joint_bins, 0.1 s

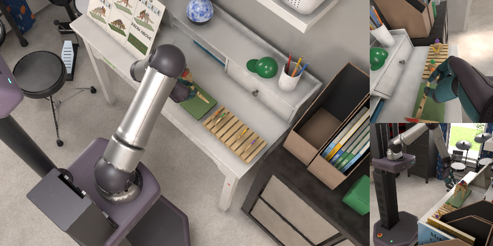R joints -7 56 33 106 89 -77 38, 539 98 177, 71 -8 -70, -21 -97 -11, 4, tips 15 33 124, 16 61 125, 6 43 74, -10 40 66, -21 39 59. Torso joints 743. Base. Camera -90 -402 1509, 33 29 -90, 64 -77 -1

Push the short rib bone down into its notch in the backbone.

137 126 123 137 118 137 133 12 128 128 128 128 128 128 128 128 128 128 128 128 128 128 128 128 128 128 128
